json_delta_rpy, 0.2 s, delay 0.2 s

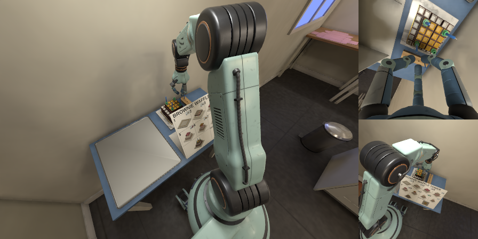R 484 -181 213, 0 0 -100, 100 -8 0, 16, tips 0 -16 146, 13 8 146, -14 8 147. Base. Camera 30 167 700, 48 -36 -80, -60 -80 0

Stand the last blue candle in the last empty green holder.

{"arm": {"position": {"x": 29.8, "y": -34.9, "z": -23.2}}}
